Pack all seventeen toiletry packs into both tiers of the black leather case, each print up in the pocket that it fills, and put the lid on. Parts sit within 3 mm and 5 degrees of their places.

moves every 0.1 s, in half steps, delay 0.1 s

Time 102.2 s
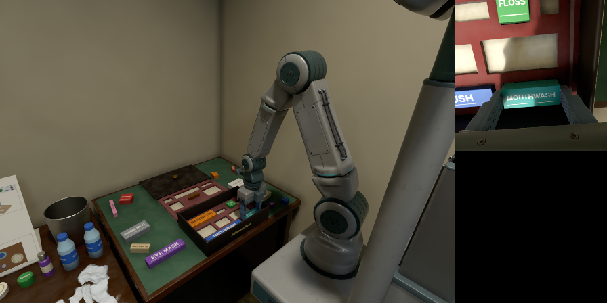C524 R524654439500600500576500565073e545516408

R500512500
R500508500
hold
hold
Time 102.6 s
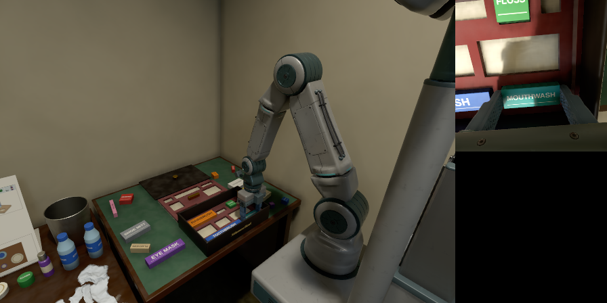C524 R524656439500600500576500565073e544517410

R500500500500500500510
R500500500500500500505
hold
hold
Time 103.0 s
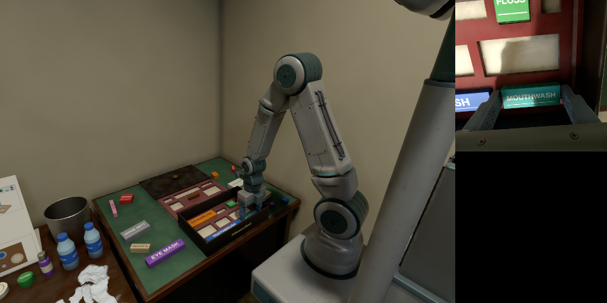C524 R524656439500600501576500565078e544517410

R500490500
R500470500
R502446504
R505426512500498500500
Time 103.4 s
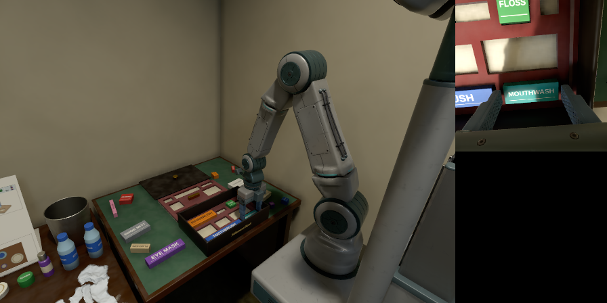C524 R524650439500600501576500565078e549514405

R512432529500496500500
R521458549500494500500
R532484571500494500500
R539496587500492500500
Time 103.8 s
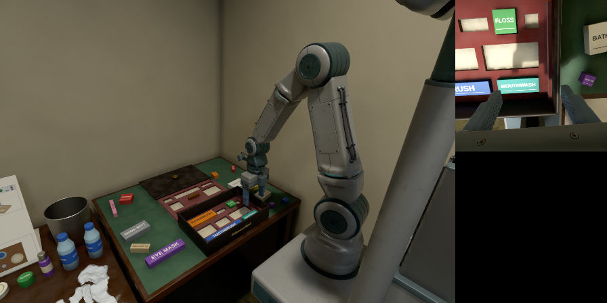C524 R528639449500600501574500568078e556511403

R544502594500490500500
R542506596500490500500
R539516593500490500500
R537532586500490500500
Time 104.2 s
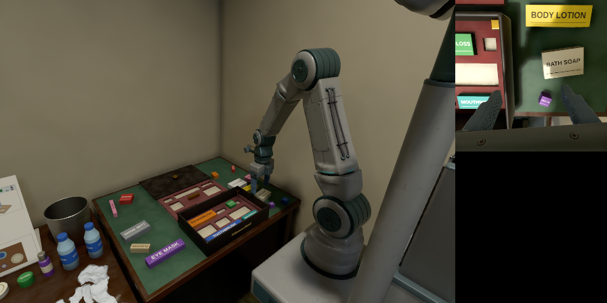C524 R537641470500600500568500573078e555515415

R530542564
R517544535
R505534512503498500500
R500516503
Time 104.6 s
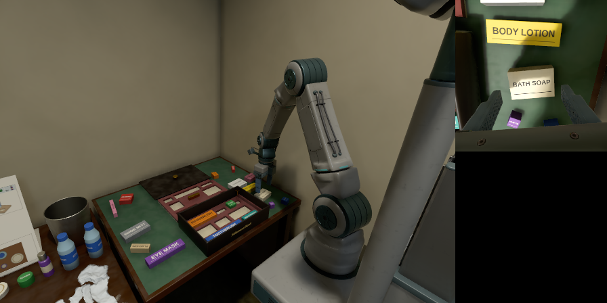C524 R541650479500600500566500575078e554521427

hold
hold
hold
R500514500
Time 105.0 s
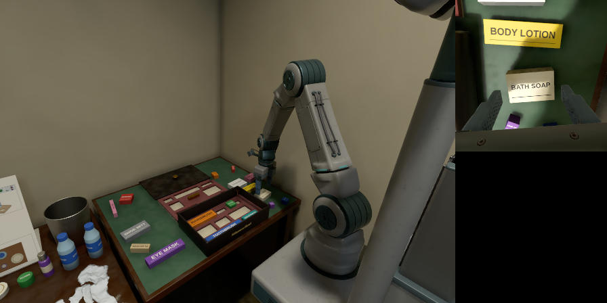C524 R541650479500600501566500575078e554521427

R500528500
R500530500
R500524500
R500516497
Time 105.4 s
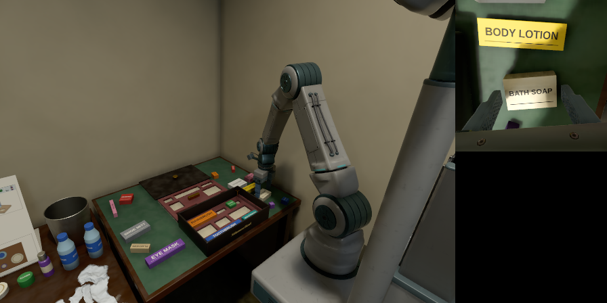C524 R541656479500600501566500575078e553524430

R500510500
hold
hold
R500500500500500500483
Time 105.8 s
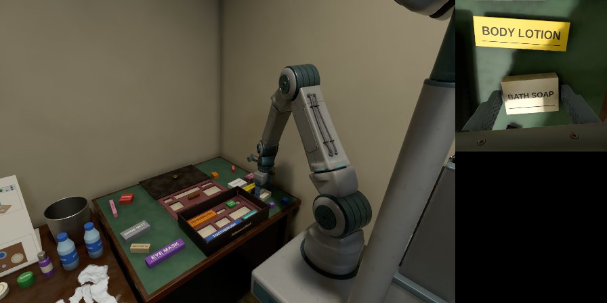C524 R541657479500600501566499575078e552525431

hold
hold
hold
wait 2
R498478499
